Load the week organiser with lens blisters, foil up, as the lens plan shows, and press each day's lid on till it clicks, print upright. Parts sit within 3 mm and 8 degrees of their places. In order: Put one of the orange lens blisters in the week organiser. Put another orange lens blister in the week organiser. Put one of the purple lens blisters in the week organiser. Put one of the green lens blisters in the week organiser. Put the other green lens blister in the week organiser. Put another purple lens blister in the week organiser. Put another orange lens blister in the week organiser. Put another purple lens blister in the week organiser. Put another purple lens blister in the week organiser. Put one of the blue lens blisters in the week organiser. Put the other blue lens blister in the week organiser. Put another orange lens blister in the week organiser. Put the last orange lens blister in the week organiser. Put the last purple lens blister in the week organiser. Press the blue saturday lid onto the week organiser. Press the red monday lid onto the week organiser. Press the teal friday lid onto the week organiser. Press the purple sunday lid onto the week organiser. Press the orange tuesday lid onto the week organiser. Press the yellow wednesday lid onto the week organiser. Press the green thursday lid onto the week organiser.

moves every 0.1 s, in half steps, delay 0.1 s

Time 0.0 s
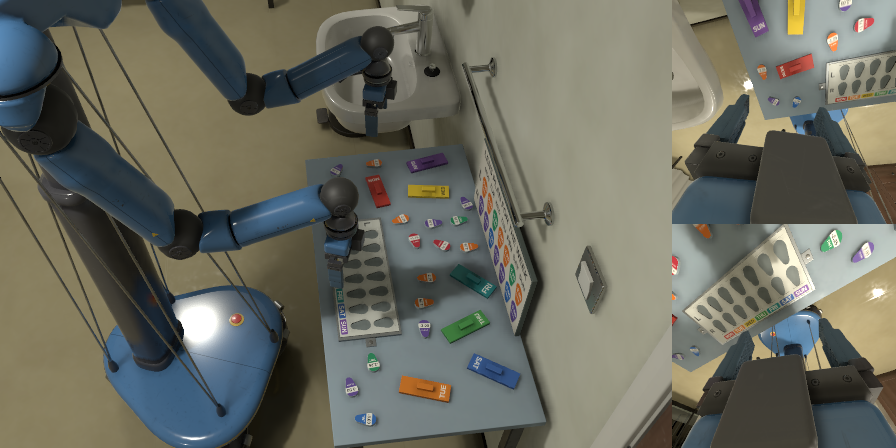C551 R492814471500600500474500403094e414765458 L514801572500600500474500403094e438767561

hold
B502499502
B506498506
B511496512
B516493519
B521491525
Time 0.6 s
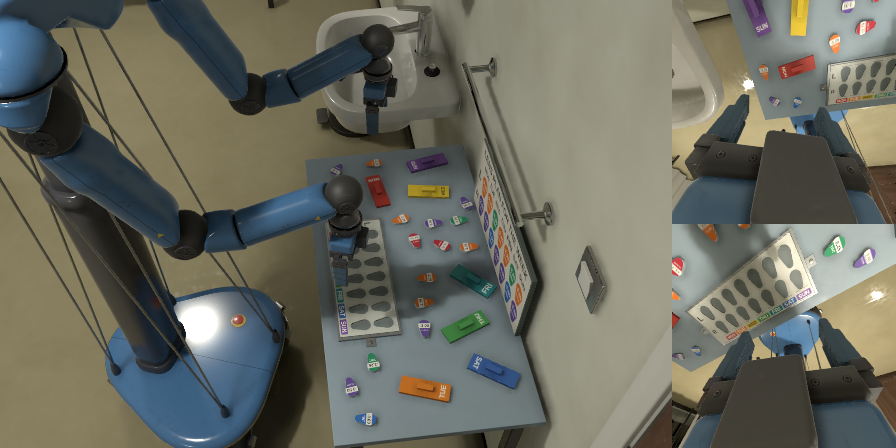C551 R495813472500600500476500403094e417765457 L514801574500600500476500403094e439767561

B526489529
B530488533
B532487536
B533487538
B534487539
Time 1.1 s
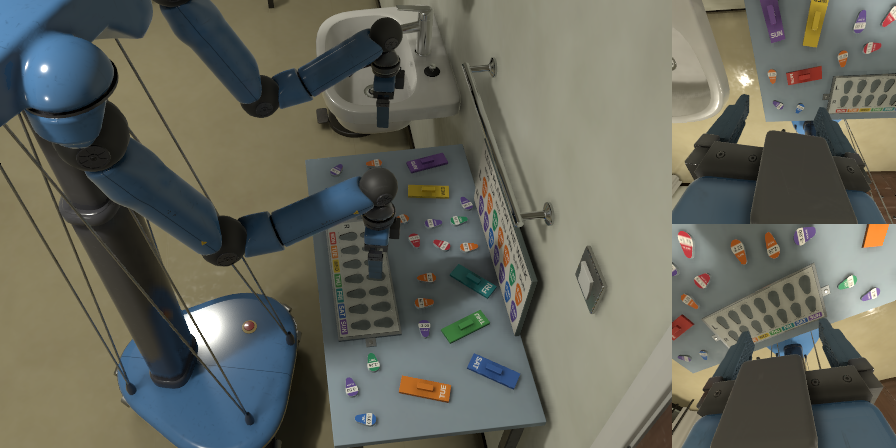C551 R513814477500600500488500401094e435765454 L519801581500600500488500401094e446767559

B535487540
B534487538
L500500500 B532488536
B529489533
B525490529
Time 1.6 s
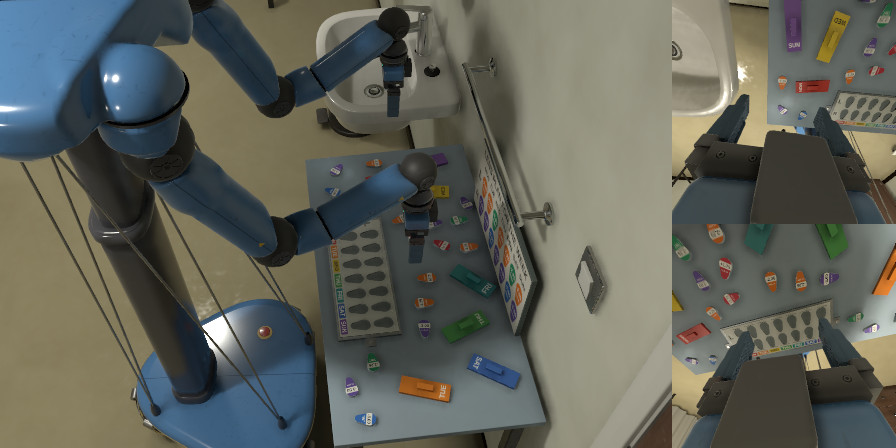C551 R533814487500600500503500400094e459765452 L524801591500600500503500400094e454767558

B521491524
B516493518
B511495512
B505498506
hold
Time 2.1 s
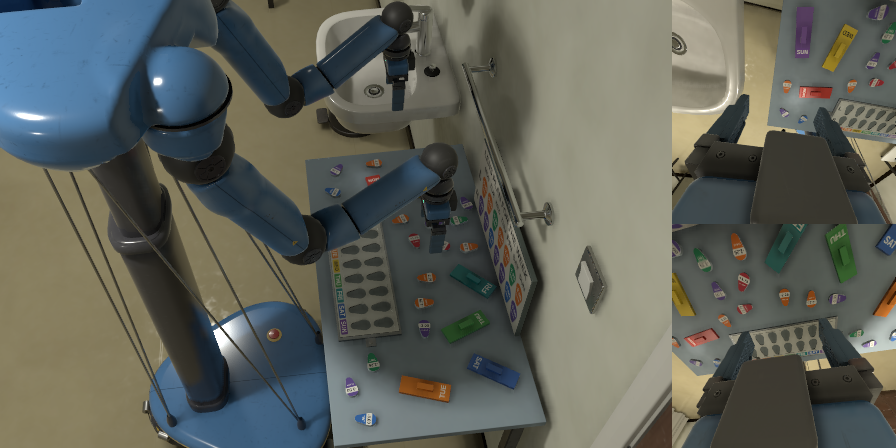C551 R542814493500600500510500401094e473765453 L526801595500600500510500401094e459767558

hold
hold
hold
hold
hold
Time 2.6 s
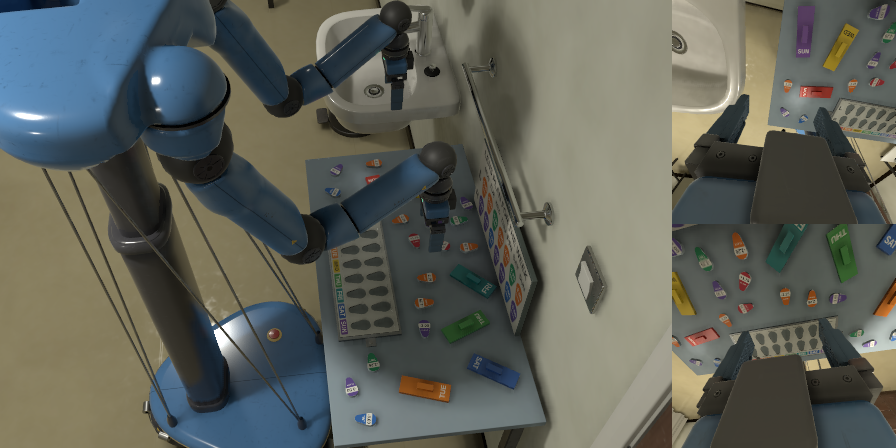C551 R542814493500600500510500401094e473765453 L525801596500600500510500401094e459767558

R500504500 L500504500
R498514499e500514500 L498514499e500514500
R498526499e500530500 L498528499e500530500
R500538500e500540500 L500538500e500540500
R502548501e500542500 L502546501e498542499
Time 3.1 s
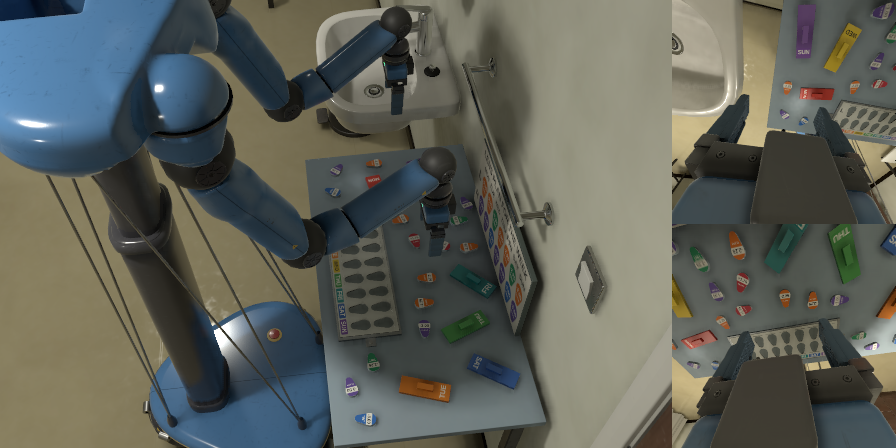C551 R542818493500600500510500401094e473769453 L525806596500600500510500401094e459770558

R500552500e498542499 L502552501e498542499
R500546500e498540499 L500546500e498542499
R500538500e500540500 L498538499e500540500
R498538499e500540500 L498538499e500540500
R498536499e500540500 L500536500e500540500
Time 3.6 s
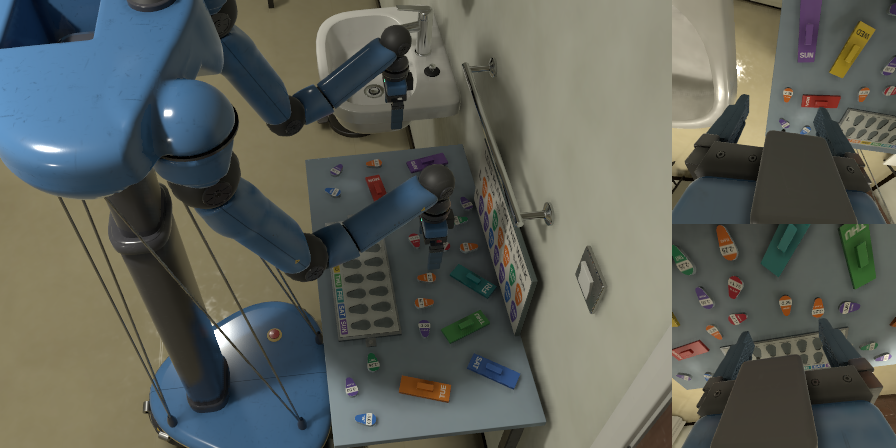C551 R542831493500600500510500401094e473780453 L525819596500600500510500401094e459782558

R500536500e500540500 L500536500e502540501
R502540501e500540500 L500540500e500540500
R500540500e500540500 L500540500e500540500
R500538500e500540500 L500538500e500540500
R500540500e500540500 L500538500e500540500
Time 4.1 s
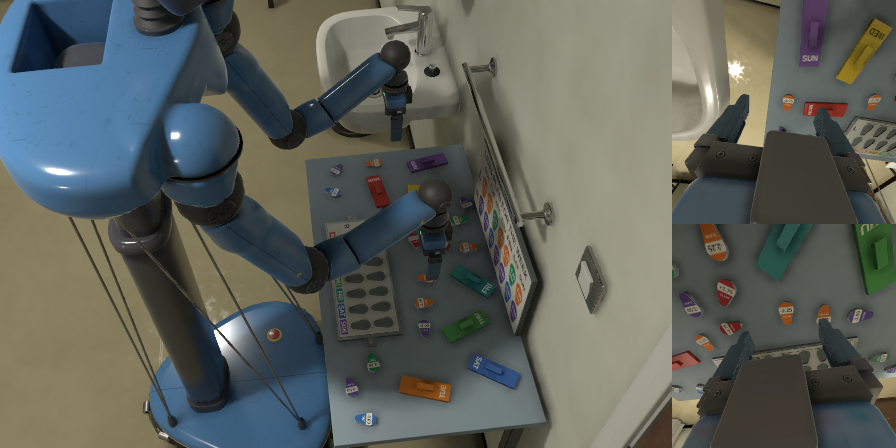C551 R542842493500600500510500401094e473791453 L526830596500600500510500401094e459793558

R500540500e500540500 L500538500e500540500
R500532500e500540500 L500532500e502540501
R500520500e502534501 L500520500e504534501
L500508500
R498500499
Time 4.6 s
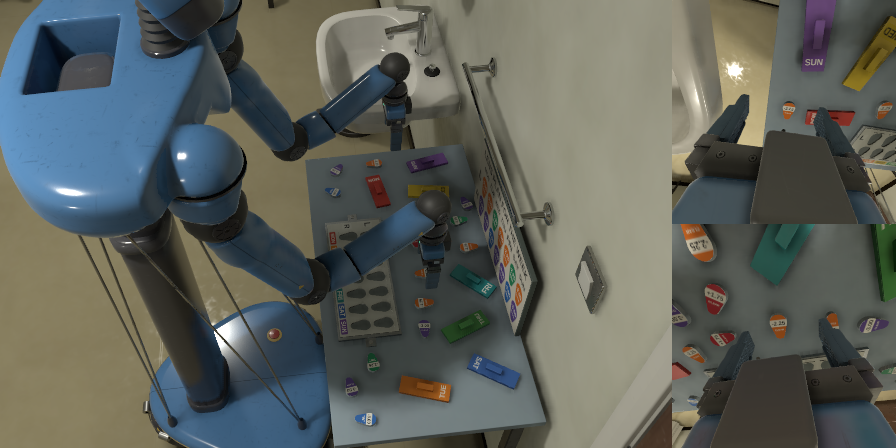C551 R542850493500600500510500401094e473802453 L526838596500600500510500401094e459804558

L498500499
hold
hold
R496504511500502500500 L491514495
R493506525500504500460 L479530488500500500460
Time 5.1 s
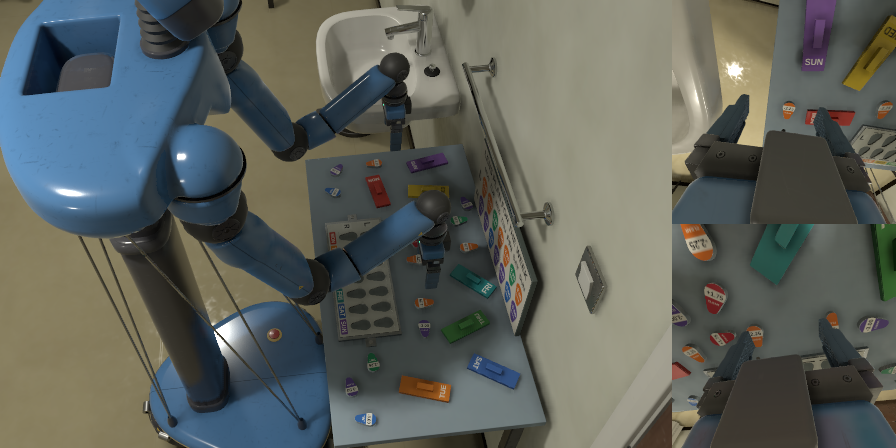C551 R541850494500600500510500400094e473802454 L525839595500600500510500401094e458804558

R486508544500506500460 L463552479500498500460
R483510556500510500460 L452568475500498500460
R486512548500508500500 L457560477500498500460
R490512532500504500500 L472538485500498500465
R494508515502502501460 L486518492
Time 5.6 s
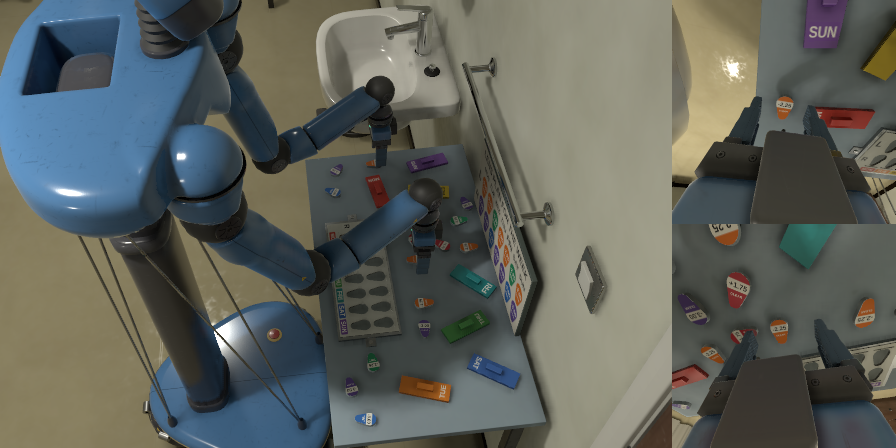C551 R538853505500600499503499400068e474800459 L515853590500600500512500401047e446808551

R499502504502502501472
hold
hold
hold
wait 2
R500510500
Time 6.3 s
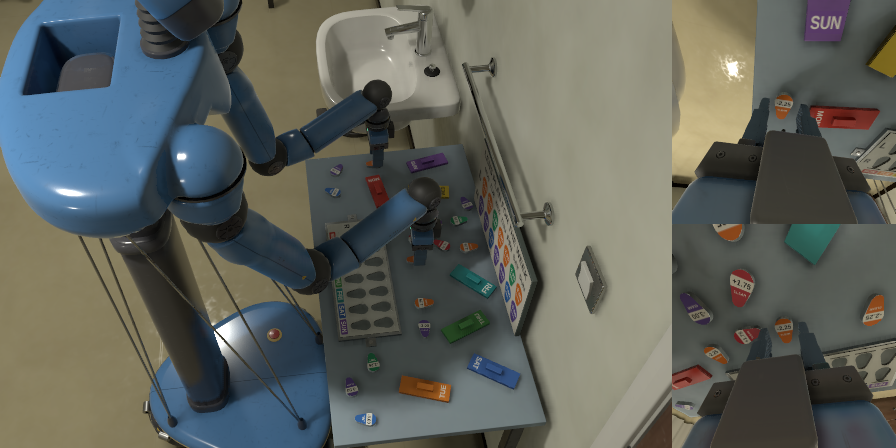C551 R538854506500600500502500400040e474800459 L514854590500600500512500401040e446808551

R502522501501500498500
R500522500
R500516500
R500508500
hold
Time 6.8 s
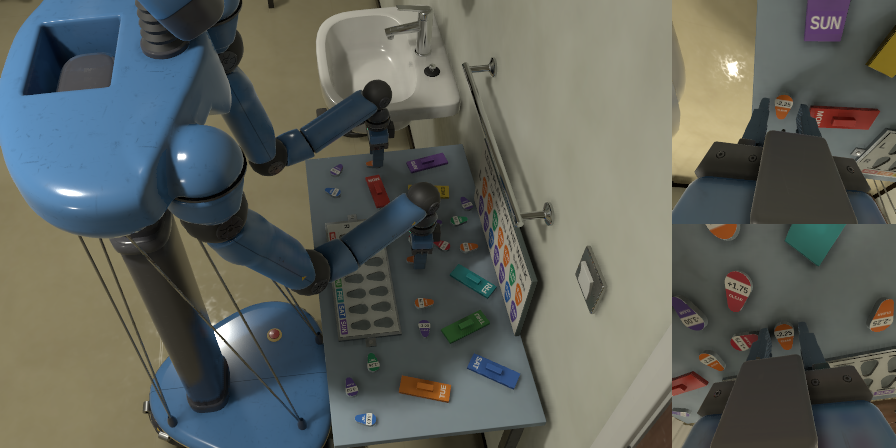C551 R538858506500600500502500400040e473801458 L514854590499600500512500401040e446808551

hold
R500500500500500500482
hold
hold
hold
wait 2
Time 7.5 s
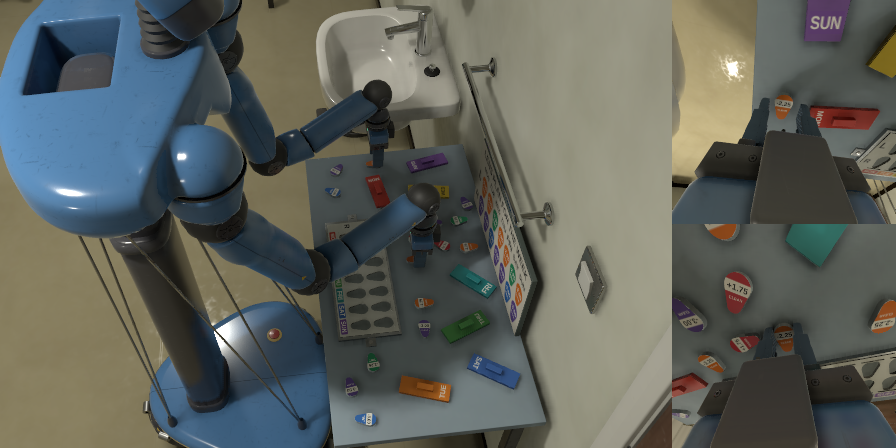C551 R538858506500600500502500400027e473801458 L514854590499600500512500401040e446808551

R498492499
R498478499
R495468496500498500500
R488466487
R472472472500498500500
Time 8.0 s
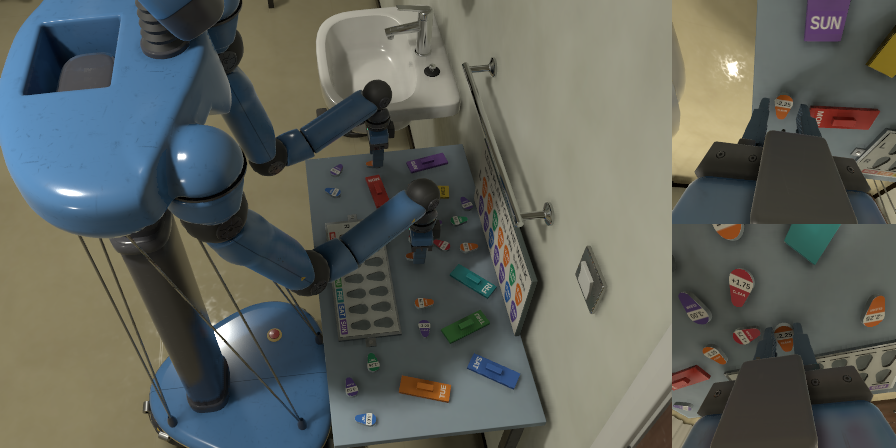C551 R537853505501600500503500400027e473801458 L514854590499600500512500401040e446808551

R456482458500496500500
R443490446497494501500
R435498439497494501500
R435502439500496500500
R441506441500496500500
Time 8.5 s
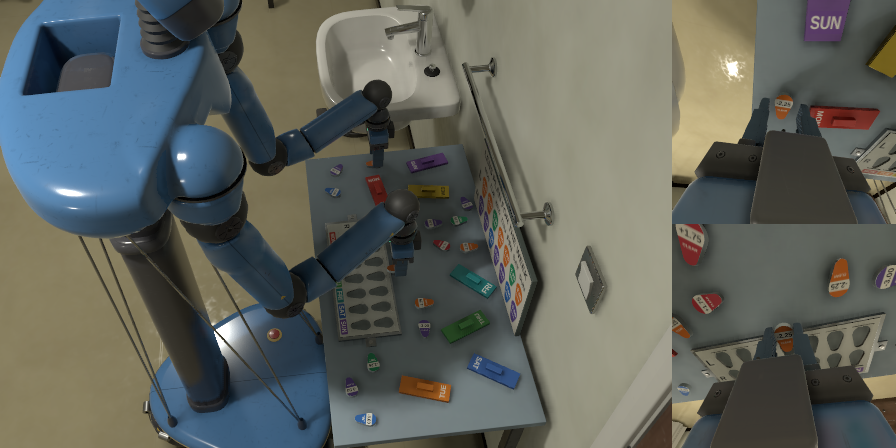C551 R522850490501600500508500400027e457808446 L514854590499600500512500401040e446808551

R451510454499496502500
R467510468499496502500
R483512483
R494516493
R498514499
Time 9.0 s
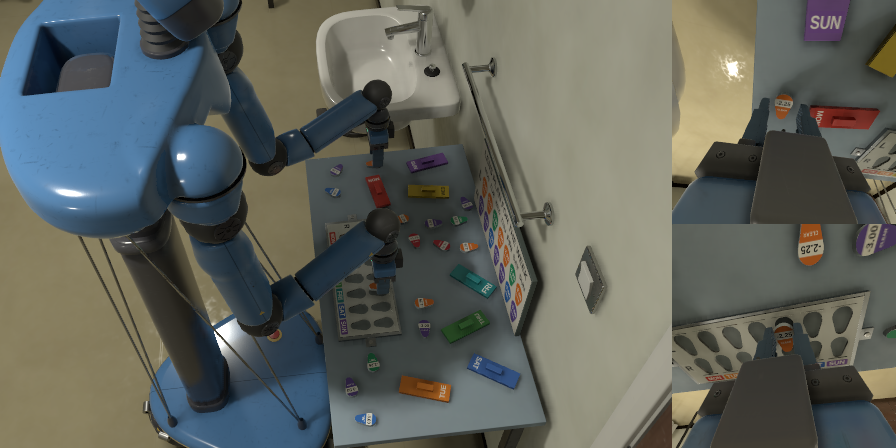C551 R514853483500600500510500401027e448809439 L514854590499600500512500401040e446808551

R500508500
hold
hold
hold
R500504500 L500510500
R500510500500502500500 L500522500499500497500
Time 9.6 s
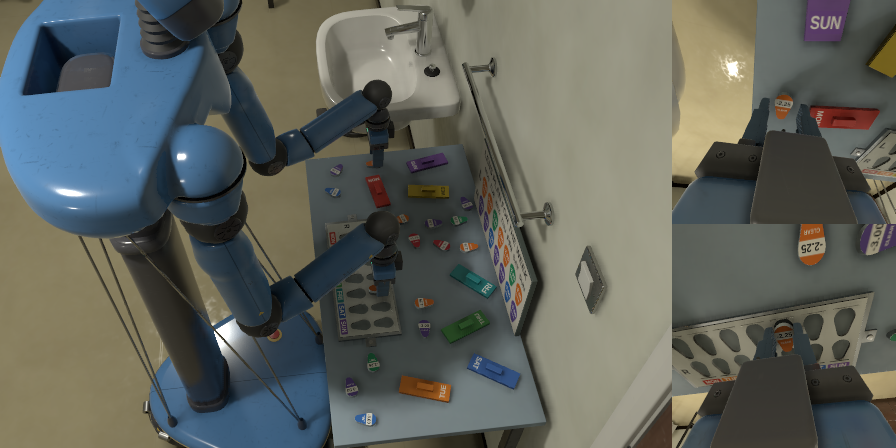C551 R514854483500600500510500401027e448809439 L514854590500600500512500401040e446808551

R500514500 L500522500
R500512500500500500510 L500516500500500500482
R500508500500500500507 L500508500
hold
hold
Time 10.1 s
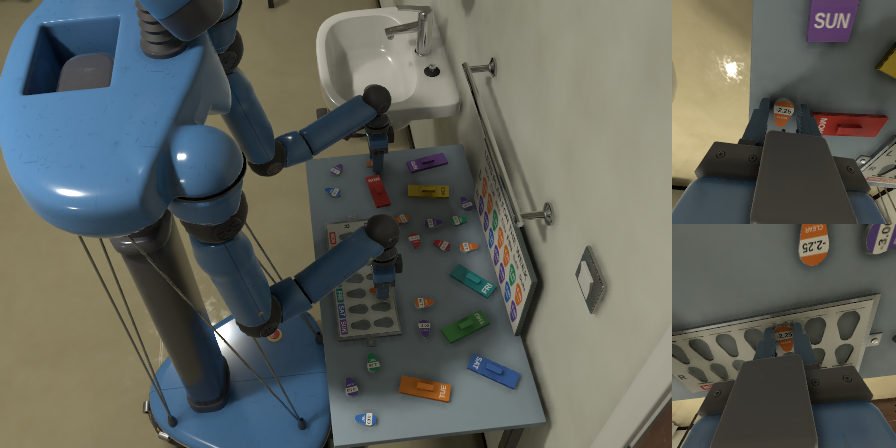C551 R514857483500600500510500400027e448810439 L514858590500600500512500401040e445808550

hold
hold
R500496500 L500498500
R500486500 L500486500
R499474497500502500506 L499472497
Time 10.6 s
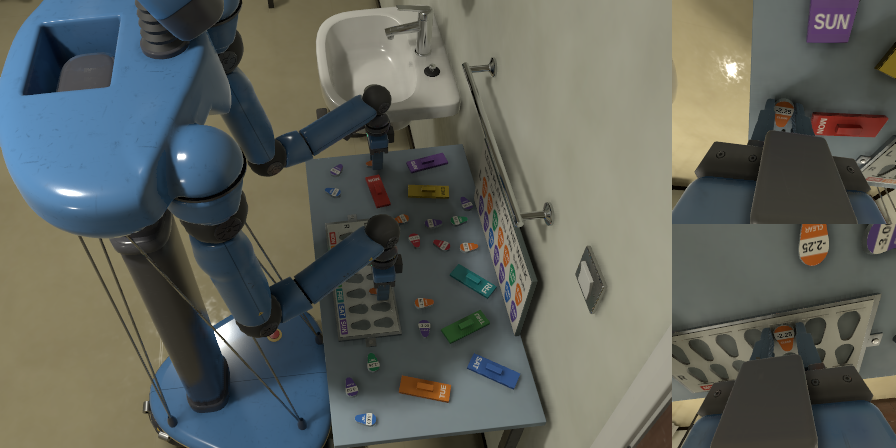C551 R514857483500600500510500400034e448810439 L514858590500600500512500401027e445808551

R496472488500508500500 L498464482
R492476476500516500500 L497464463
R484482451500530500500 L495474434
R479488432500542500500 L495484406
R474494417500552500500 L492492386500502500500
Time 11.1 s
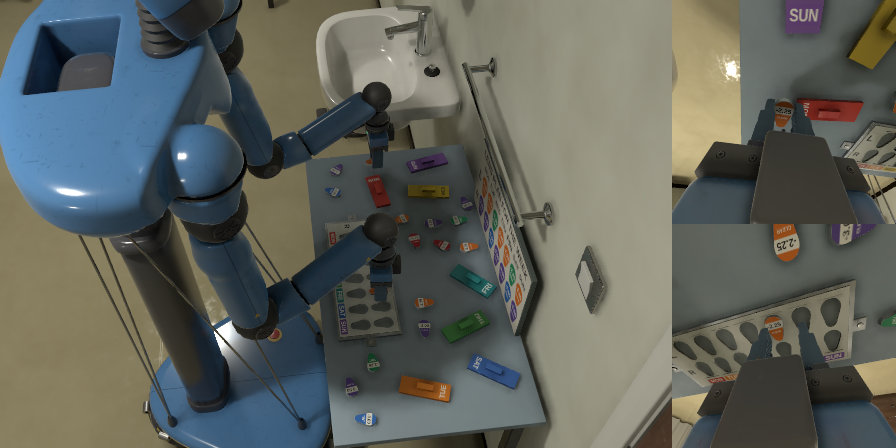C551 R512850475500600500492500400040e442810435 L514850579500600500512500401027e441809546

R473496408500558500500 L492494375
R472496406498560499500 L491496371
R473496408498560499500 L493500371
R473500408500558500500 L493504373
R472502406499560502500 L493506373
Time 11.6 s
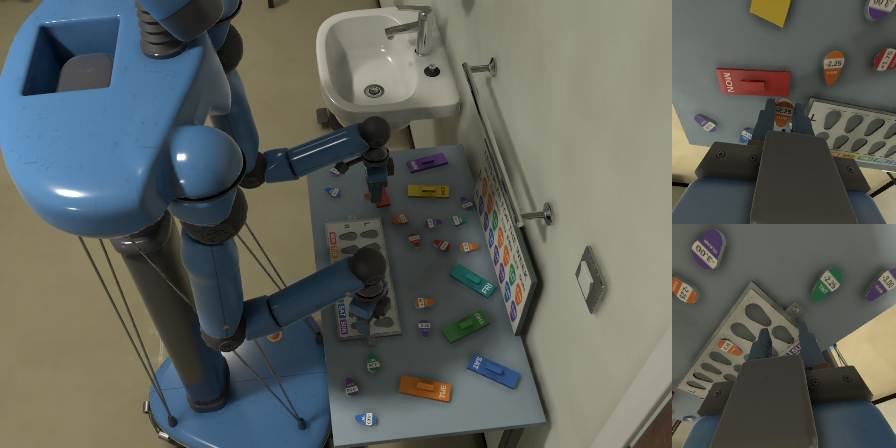C551 R504849450501600501441501419040e427809432 L512849544500600501511501401027e434810542

R472504406497560501500 L492508381497502501500
R473506406498558499500 L493510395
R475508414498554499500 L498510422
R477512425497548501500 L500512451
R483516444497536501500 L500514477
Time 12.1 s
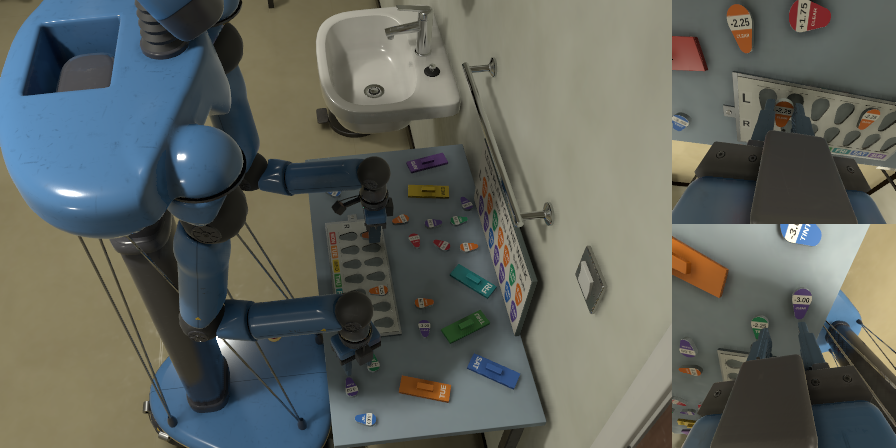C551 R498851427501600501410501457040e419807437 L510851519500600501510501401027e435810540

R490516464497522501500 L500518494
R496510481498510499500
hold
L500500500
hold
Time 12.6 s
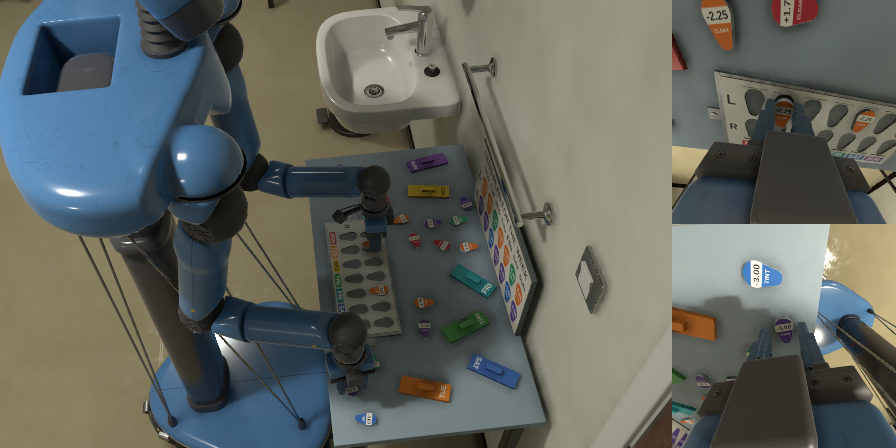C551 R495854419500600500403500475040e419807441 L510854516500600500510500401027e436810540

R500500500
R500510500 L500506500
R500520500 L500514500
R500522500 L500516500
R500516500500502500483 L502512501501500498510
R500508500 L500506500500500500507
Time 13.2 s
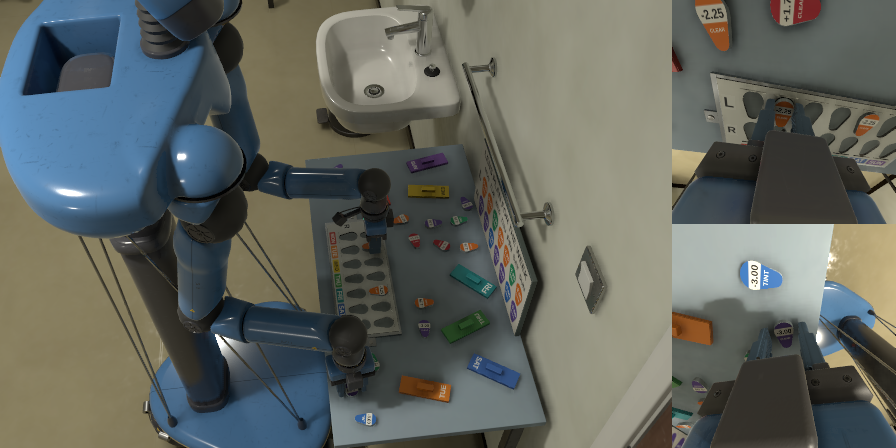C551 R495857419500600500403500475040e418807441 L510856516500600500510500401027e435810540

R500502500
hold
hold
hold
R500498500 L500498500
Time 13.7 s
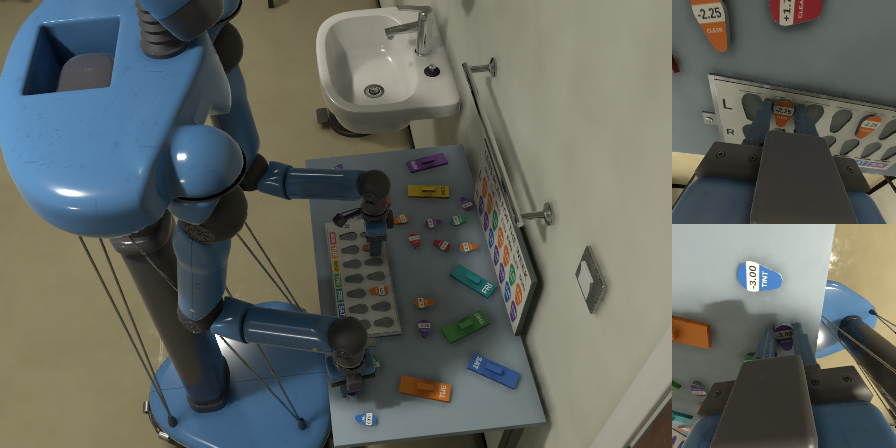C551 R495858419500600500403500476027e418807441 L510857516500600500510500401034e435810540

R500486500 L500486500
R501474503500498500500 L502474501500500500506
R501464513500490500500 L511474504
R501462530500480500500 L522478509
R505474555499464502500 L539484515500498500500
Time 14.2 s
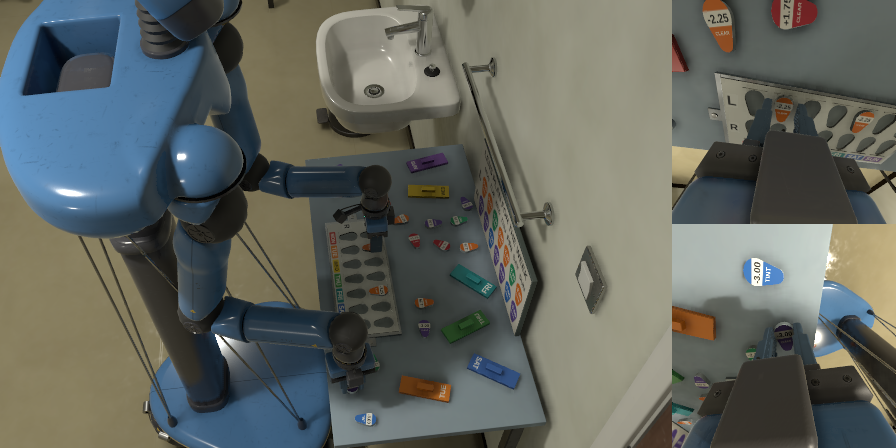C551 R495853420501600500404500473027e419807441 L512853516500600500510500401034e437810540

R509486578499448502500 L558488522
R511492596502438501500 L571492527500496500500
R509496606502432501500 L577494529
R509498611502428501500 L579496530501496498500
R509500612502426501500 L580496531
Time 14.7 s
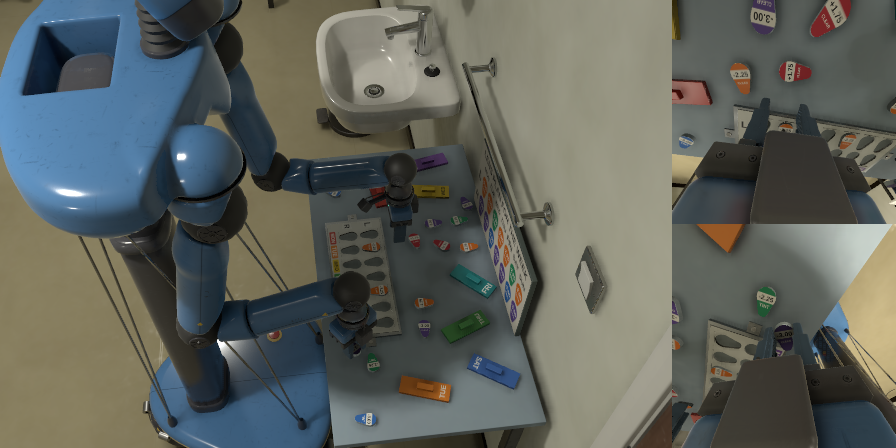C551 R497849442500600499428499431027e420807432 L527850522500600500513500401040e451807538

R509502611502428501500 L580498531500496500500
R510506609504430501500 L579500530
R510508602504434501500 L579502528501498498500
R509510589502440501500 L579504528501496498500
R505512566502456501500 L573506528
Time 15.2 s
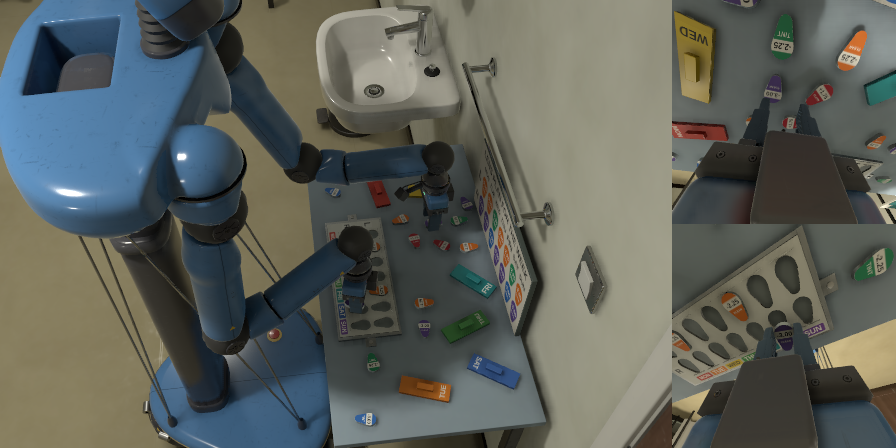C551 R499850471500600499487499401027e434809430 L549850530500600500515500401040e470800538

R503512542502474501500 L562510523
R501514520500486500500 L545512517501498498500
R500516506 L528510511
R500512500 L513506505
hold
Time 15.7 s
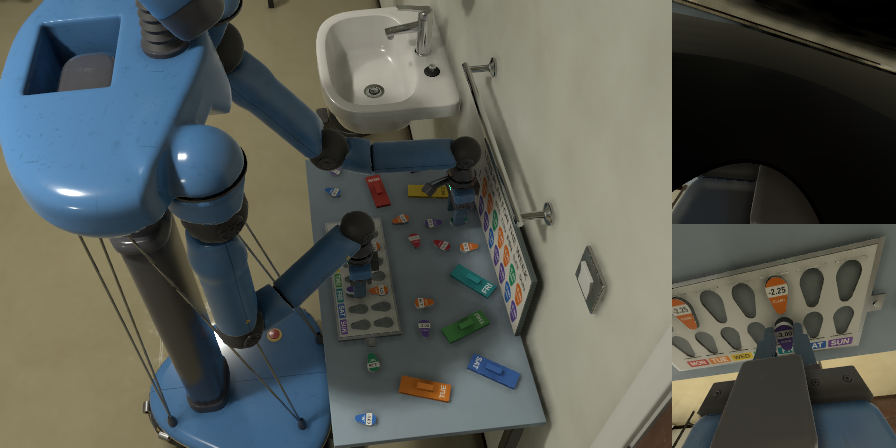C551 R500854482500600499511499401027e439810433 L565853536500600500518500402040e485792540

hold
hold
R500506500500502500500 L501512498
R501512498 L501522498
R501514498 L500522500
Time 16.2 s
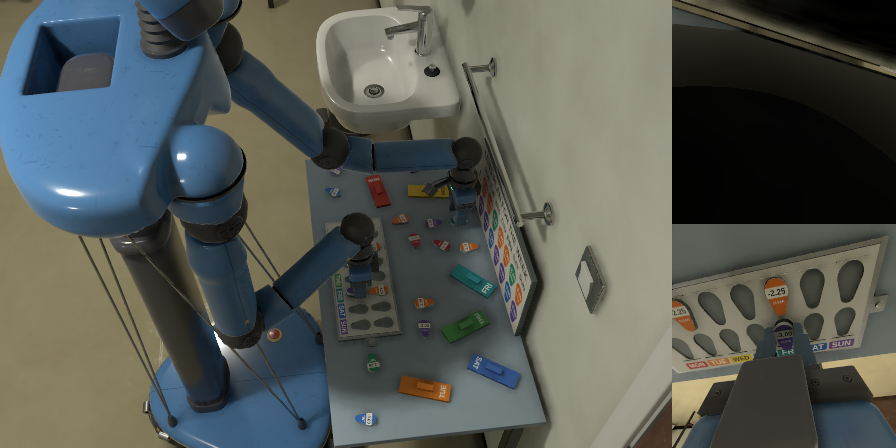C551 R500855482500600499510499400027e439810433 L565854536501600500518500402040e485792540

R500512500502500501510 L500516500500500500483
R499506502500500500507
hold
R500500500 L500500500
hold
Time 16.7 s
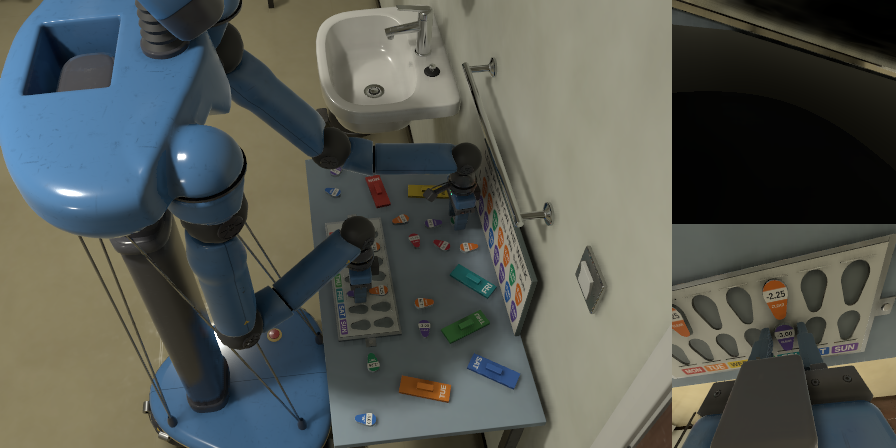C551 R500857481500600499510499400037e438810433 L565858536500600500518500402033e485791540

hold
R500496500 L498498499
R500486500 L500486500
R500474500500500500506 L498474499500502500500
R500474496500496500500 L493466497500512500500
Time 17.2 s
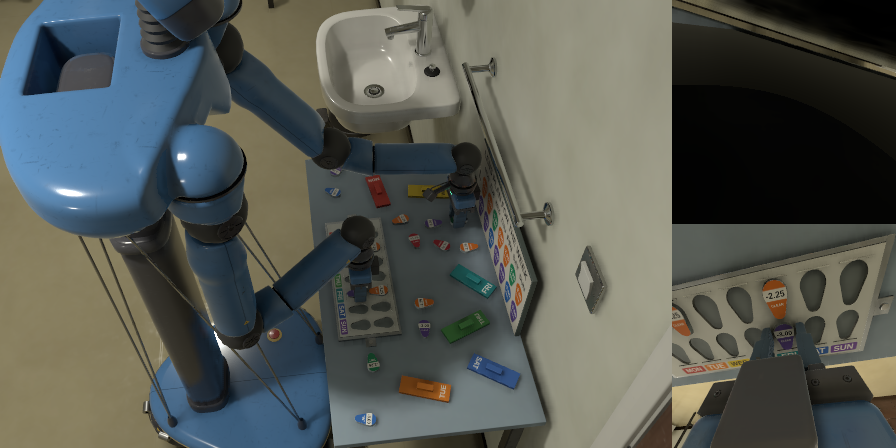C551 R500856481500600499510499400034e439810433 L565857536500600500518500402027e485791540

R501480487500488500500 L484466492500526500500
R502486477500478500500 L472476483500546500500
R503490469500470500500 L462486477500564500500
R505492464500464500500 L453494471502580501500
R505494459500460500500 L449494470502588501500
